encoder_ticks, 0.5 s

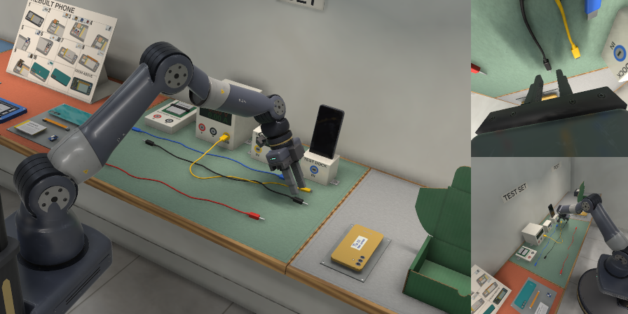R joints 34 56 57 -33 58 82, 523 -440 48, -9 -49 -87, 98 -18 0, 30. Torso joints 421. Base. Camera -783 -755 910, 80 31 -51, 39 -92 7
2440,2691,2695,1676,2705,2976,30,421,0,0,2048

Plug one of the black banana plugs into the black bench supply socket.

2440,2720,2705,1660,2672,3000,30,421,0,0,2048
